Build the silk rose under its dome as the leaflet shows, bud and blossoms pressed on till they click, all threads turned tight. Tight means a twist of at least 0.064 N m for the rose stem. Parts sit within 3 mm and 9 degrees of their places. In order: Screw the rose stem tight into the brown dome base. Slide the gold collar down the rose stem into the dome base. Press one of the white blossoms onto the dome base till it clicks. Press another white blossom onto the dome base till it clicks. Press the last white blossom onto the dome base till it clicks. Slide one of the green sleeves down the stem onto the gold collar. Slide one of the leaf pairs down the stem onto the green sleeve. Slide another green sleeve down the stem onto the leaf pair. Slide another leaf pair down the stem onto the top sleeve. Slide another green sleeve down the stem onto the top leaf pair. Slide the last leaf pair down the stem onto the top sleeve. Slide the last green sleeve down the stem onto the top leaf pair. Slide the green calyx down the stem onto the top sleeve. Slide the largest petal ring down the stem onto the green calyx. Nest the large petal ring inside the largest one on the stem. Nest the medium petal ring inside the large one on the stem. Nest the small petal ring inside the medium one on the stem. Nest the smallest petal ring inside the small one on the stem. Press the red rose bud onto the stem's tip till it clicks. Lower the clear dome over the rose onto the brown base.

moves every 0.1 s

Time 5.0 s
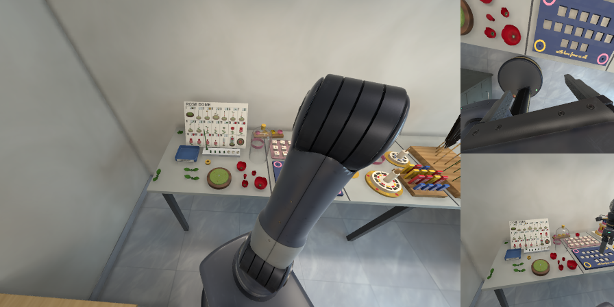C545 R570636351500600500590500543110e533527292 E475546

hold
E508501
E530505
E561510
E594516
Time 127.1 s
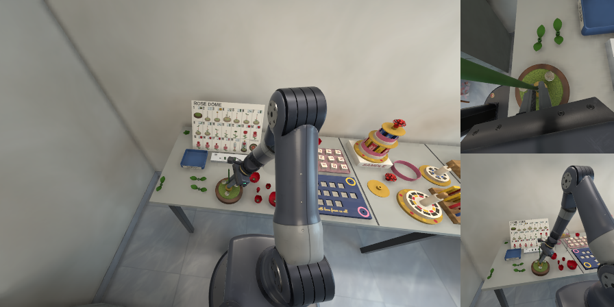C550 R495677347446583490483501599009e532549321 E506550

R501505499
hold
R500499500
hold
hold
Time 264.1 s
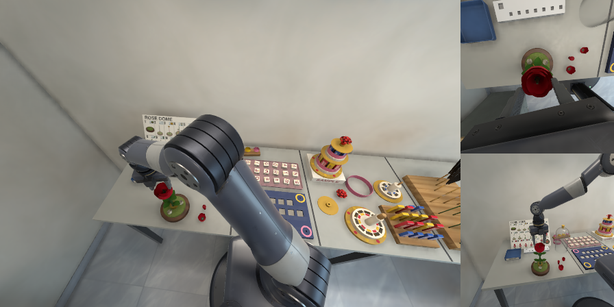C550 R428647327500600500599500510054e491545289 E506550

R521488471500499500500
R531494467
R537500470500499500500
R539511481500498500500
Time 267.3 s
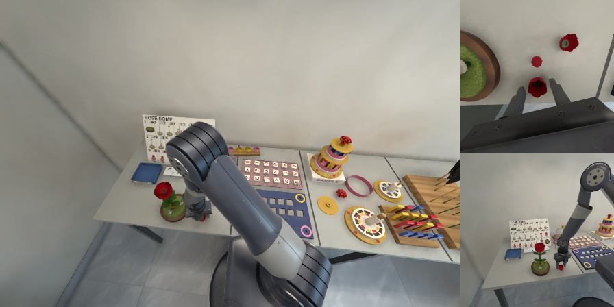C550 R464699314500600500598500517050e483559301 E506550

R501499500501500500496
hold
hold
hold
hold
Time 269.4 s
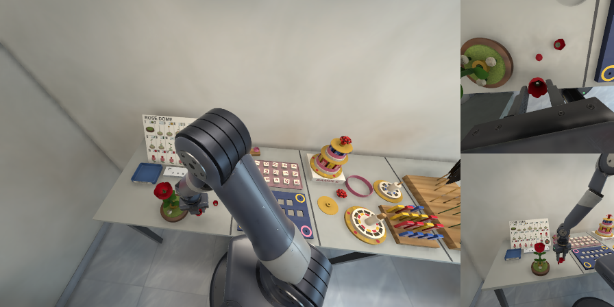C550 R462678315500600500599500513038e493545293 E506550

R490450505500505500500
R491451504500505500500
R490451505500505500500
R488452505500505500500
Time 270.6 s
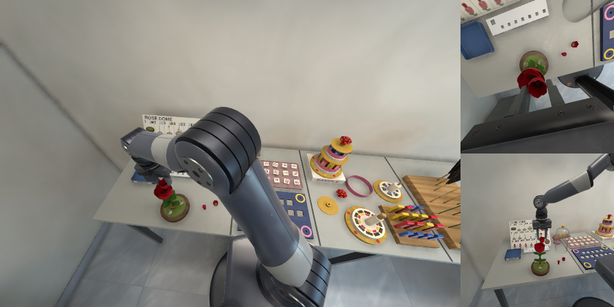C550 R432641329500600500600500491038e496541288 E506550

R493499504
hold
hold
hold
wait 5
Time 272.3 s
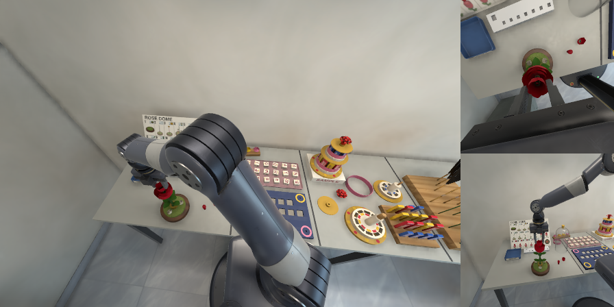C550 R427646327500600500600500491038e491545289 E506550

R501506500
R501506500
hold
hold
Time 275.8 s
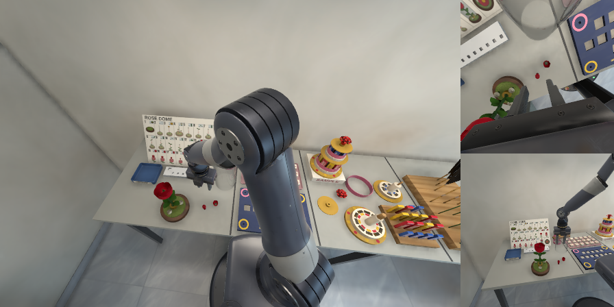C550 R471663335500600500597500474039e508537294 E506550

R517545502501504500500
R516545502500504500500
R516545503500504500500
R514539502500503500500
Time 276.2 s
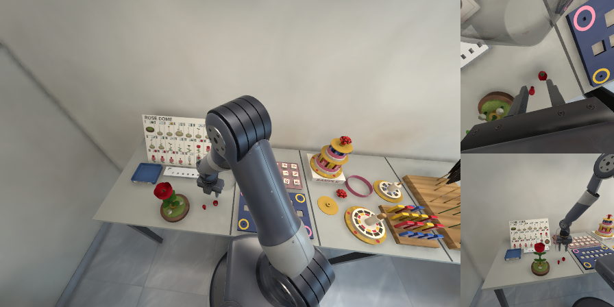C550 R477683336500600500595500469039e503547305 E506550

R511532501500503500500
R508523501
R506516501501502500500
R504507500
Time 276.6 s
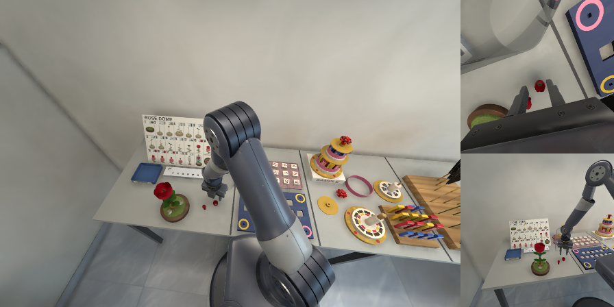C550 R480692337500600500594500465039e500554312 E506550

R502502499
hold
hold
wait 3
R499504495
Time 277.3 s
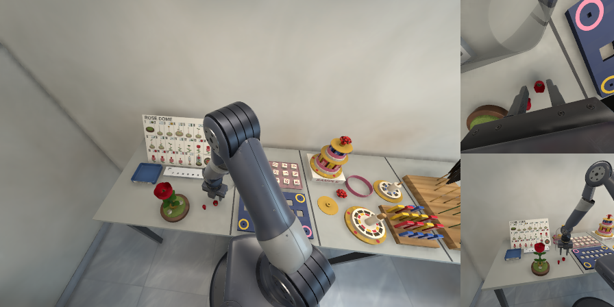C550 R480693337500600501594500465039e500554312 E506550

R498510491499500500500
R497513490
R498513492
R499511495
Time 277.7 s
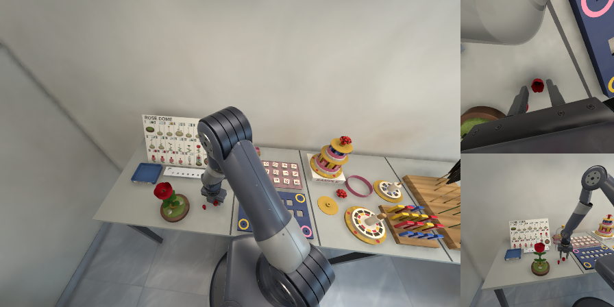C550 R479698333500600500594500465039e496558314 E506550

R501508498
R501505499
R501501500
hold
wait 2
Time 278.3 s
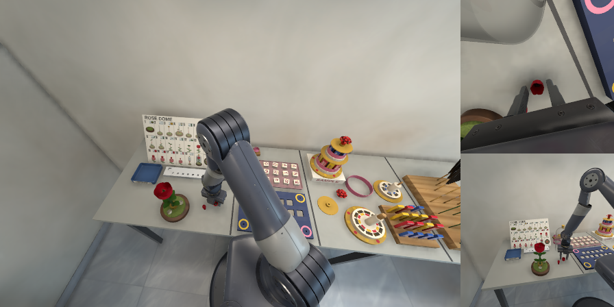C550 R479700333500600500594500465039e495560315 E506550

R500499499500500500497
R500499499500500500496
hold
R501499500500500500497
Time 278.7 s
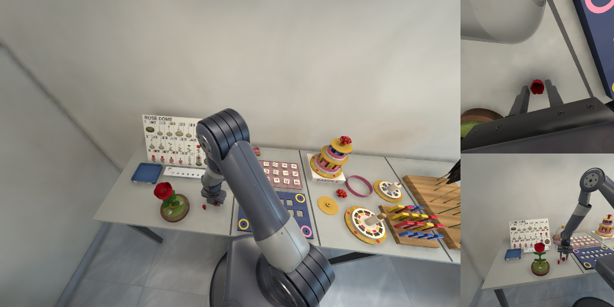C550 R479700333500600499594500465032e495560314 E506550

hold
R501500500500500500497
hold
R501499499500500500497
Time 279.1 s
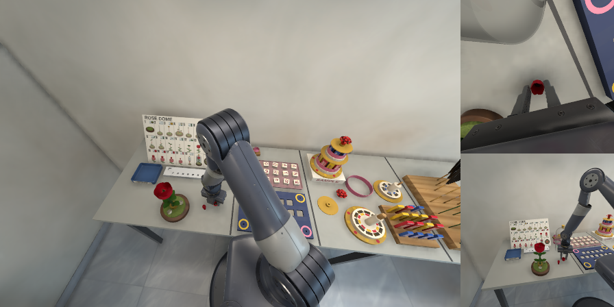C550 R479700333500600499594500465028e495560315 E506550

R501499499
hold
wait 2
R501489500
R500478500
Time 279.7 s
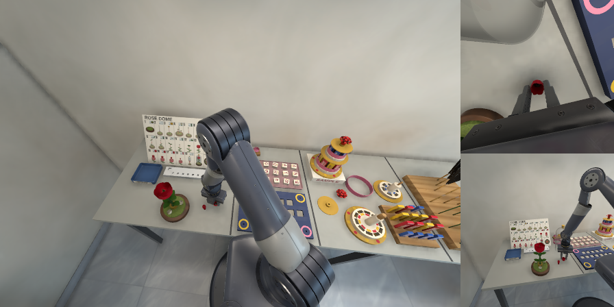C550 R479699333500600499594499465028e496558314 E506550

R498468499500499501500
R495462498500498500500
R491456499500498500500
R487453499500497500500
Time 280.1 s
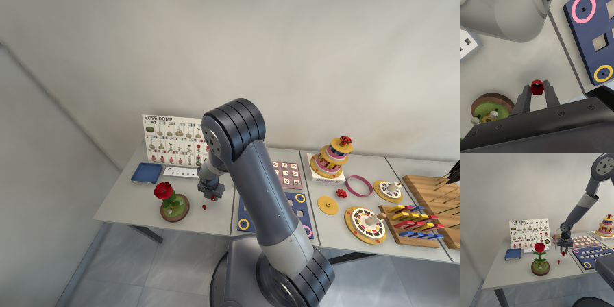C550 R477682333500600500595500467028e501547305 E506550

R486452498500497500500
R487452498500497500500
R486452498500497500500
R484454499500497500500
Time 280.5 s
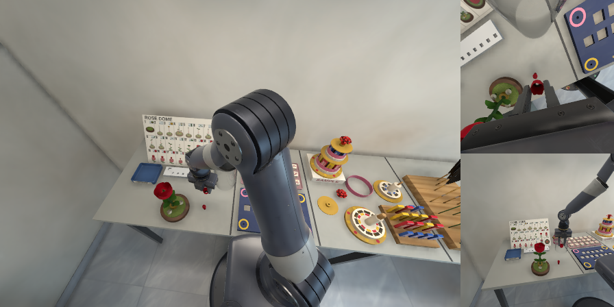C550 R470661332500600500596500472027e508537293 E506550

R480455499499497500500
R475459498499497500500
R467470497500497500500
R459481497500497500500
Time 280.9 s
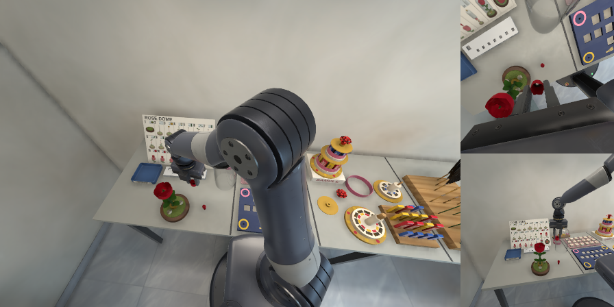C550 R458644331500600500597500476027e509534286 E506550

R455492497500496500500
R454498497
R458500497500498501500
R466499497499497501500
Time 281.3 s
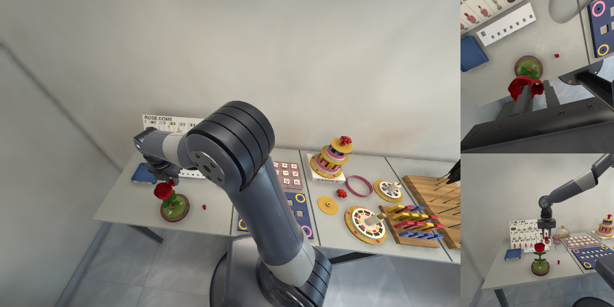C550 R438642330500600500598499481028e499540288 E506550

R475499498
R484500499500499500500
R492499499
hold
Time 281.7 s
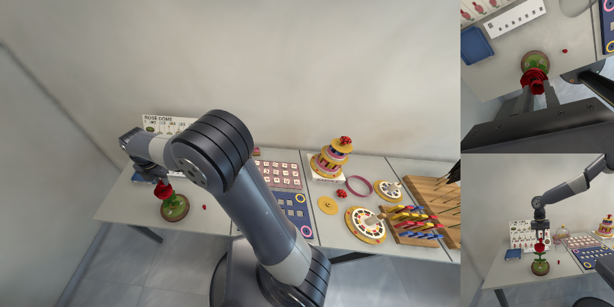C550 R430642329501600499599499483028e493543289 E506550

hold
hold
R501500500
hold
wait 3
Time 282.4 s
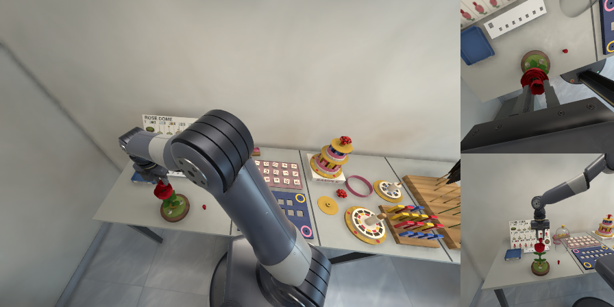C550 R430642329500600499599499483028e493543289 E506550

R496502496
R491505492
R493507494501500500500
R498507497
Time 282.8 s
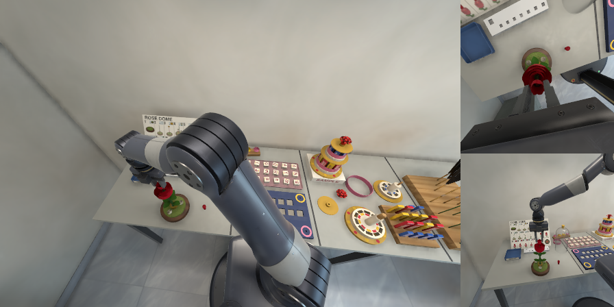C550 R427644327501600500599499483028e491544289 E506550

R500506499
R501506500
R501506500
R501506499
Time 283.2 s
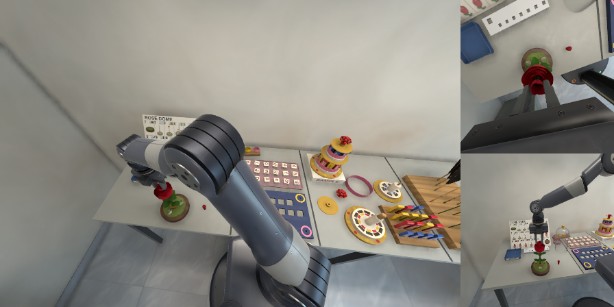C550 R427647327501600500599499483028e490545289 E506550

R501506499
R501505500
R501503500
hold
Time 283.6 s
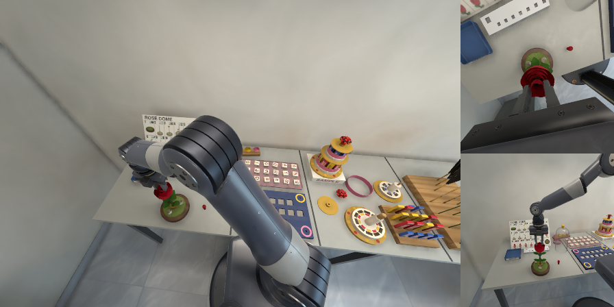C550 R427649327501600500599499483028e489546290 E506550

hold
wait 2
R501502500
R501504500
R501503499
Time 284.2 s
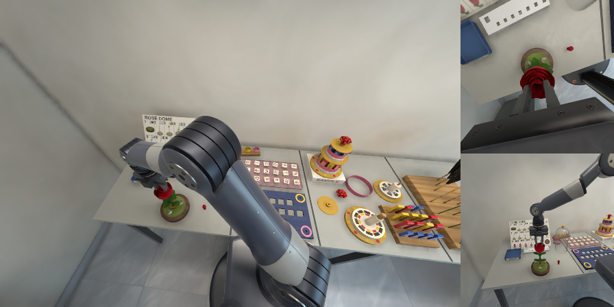C550 R427651327501600500599499483027e489547290 E506550

hold
hold
R501499500
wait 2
R501499499500501500512
hold
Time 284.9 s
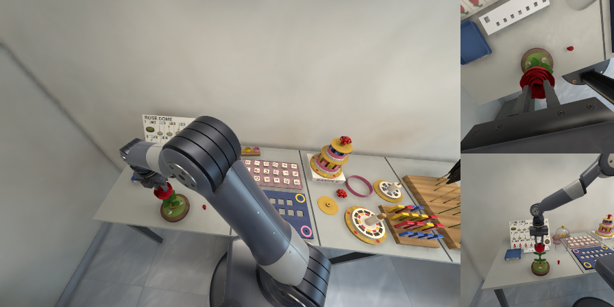C550 R427651327501600500598499482032e489547290 E506550

hold
R501500500
hold
hold
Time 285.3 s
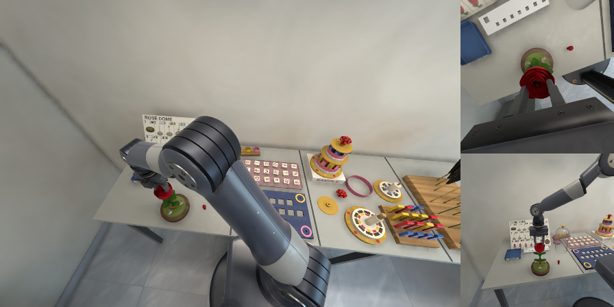C550 R427651327501600500598499482039e489547290 E506550

hold
R501488500
R503479502500499500491
R513481512500495500500
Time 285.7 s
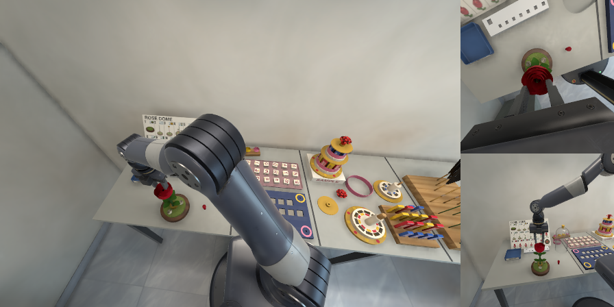C550 R428645328500600500599500484032e491545289 E506550

R525488523500492501500
R536494525500490501500
R541500520500489500500
R541510511500488500500
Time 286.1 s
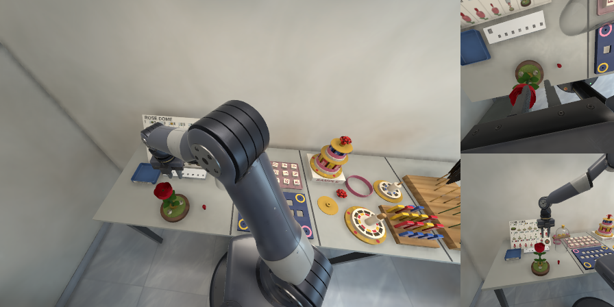C550 R443644338500600500600500500030e499541292 E506550

R538521502500487500500
R531532495501487499500
R522540492501488499500
R517544491500489500500
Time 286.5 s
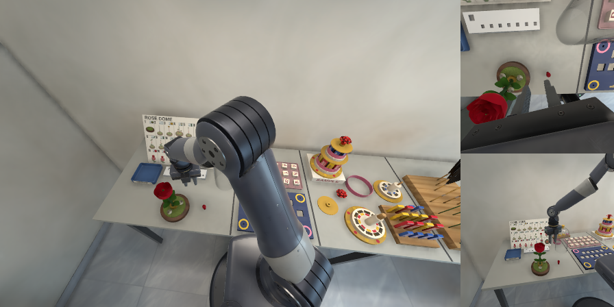C550 R455660336500600500598500519030e501541295 E506550

R514545491500489500500
R513545490500489500500
R512543491500490500500
R511539492500491500500
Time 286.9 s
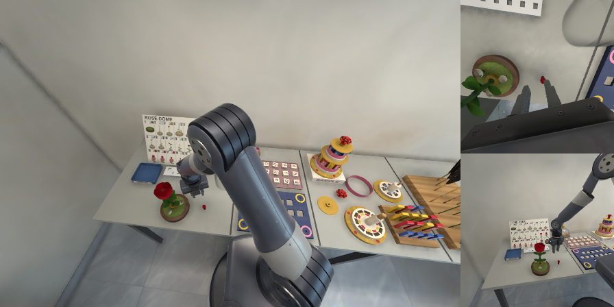C550 R461679333500600500594500534030e496548301 E506550

R509532493501492500500
R507523495501494501500
R505515496500496501500
R503507498
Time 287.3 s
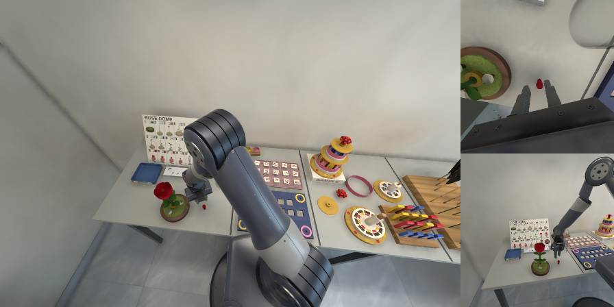C550 R463689331500600500591500542030e492554305 E506550

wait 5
R501500499
hold
hold
hold
R503507495
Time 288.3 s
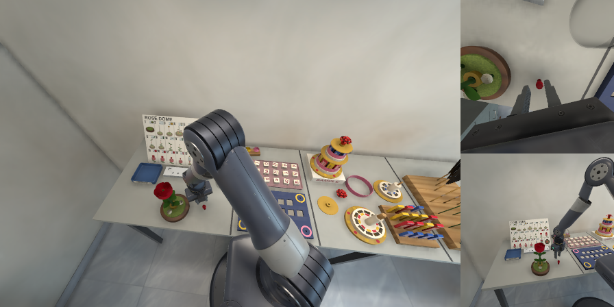C550 R463689330500600500591500542030e492554305 E506550

R506515490
R506518490500500499500
R503516495
R501514498
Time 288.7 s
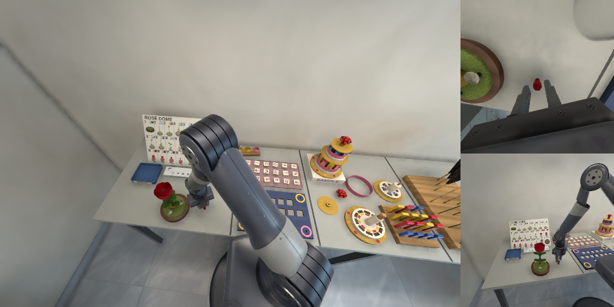C550 R465697327501600500591499542030e488558307 E506550

R501512499
R501507499
hold
hold
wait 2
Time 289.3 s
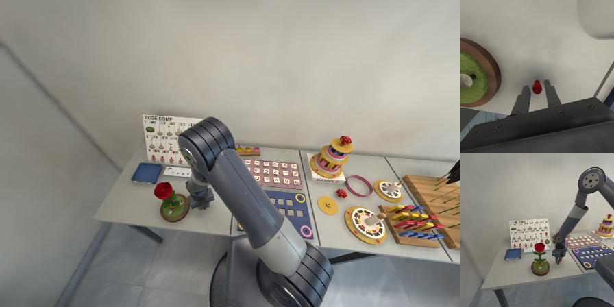C550 R465700327500600500591500542030e487561308 E506550

R501499500500500500497
R501499500500500500496
hold
R500499499500500500497
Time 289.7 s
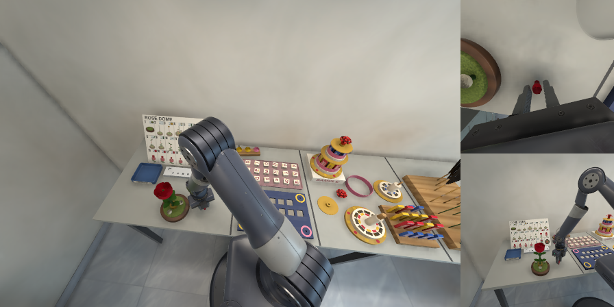C550 R465700327501600500591499542023e487561308 E506550

hold
R501500500500500501497
R501500500
R501499499500500500497
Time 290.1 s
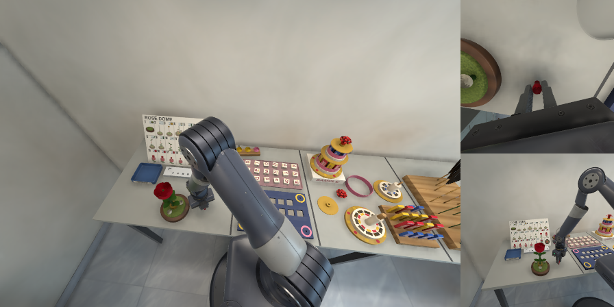C550 R465700327500600500591500542017e487561308 E506550

hold
R501499500500500500497
R501500500
hold
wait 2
